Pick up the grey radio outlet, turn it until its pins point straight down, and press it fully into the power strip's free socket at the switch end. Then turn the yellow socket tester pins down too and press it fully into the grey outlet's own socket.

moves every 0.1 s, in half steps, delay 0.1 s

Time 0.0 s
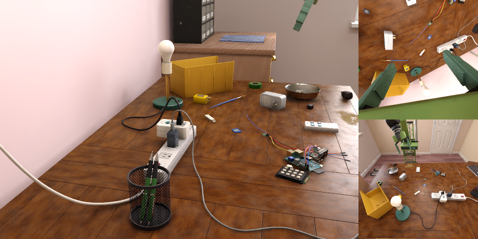C521 R596535546458588479476467408104e720421537

hold
R500504502500498502500
R501510508502494502500
R499520514503488507500
R500530520504482509500
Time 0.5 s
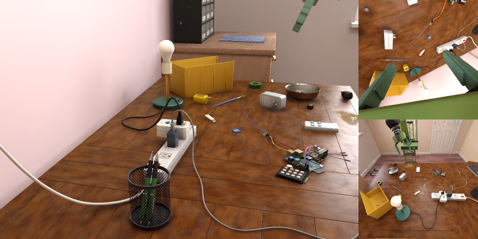C521 R596537547457588478482468407104e720422539

R501542529506478513500
R500552533505472515500
R500558535505470515500
R501560537507470516500
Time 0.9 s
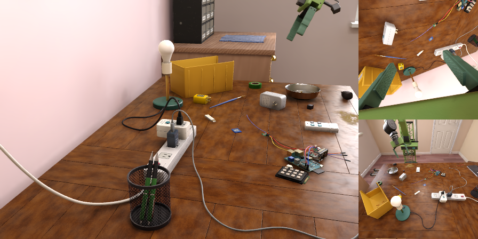C521 R596546553453584474501470404104e717425543

R502560535507470518500
R502558535507470518500
R502562535507468518500
R502562535507468518500
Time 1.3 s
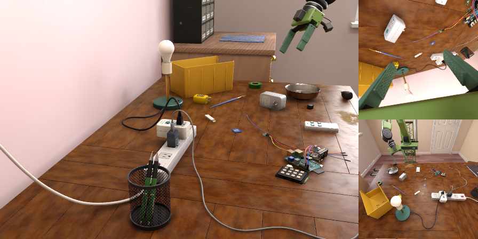C521 R596559561450580467525477406104e711431552

R502566535507470516500
R502566535507470516500
R504568535507468518500
R504570535507468518500
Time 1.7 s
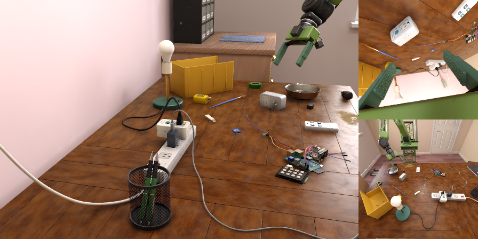C521 R597575569449575458552488415104e702444565

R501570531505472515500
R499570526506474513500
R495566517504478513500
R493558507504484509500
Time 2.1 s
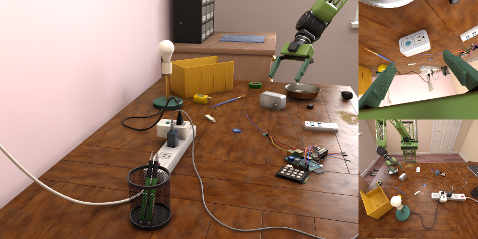C521 R597588575450572451567497426104e696453573

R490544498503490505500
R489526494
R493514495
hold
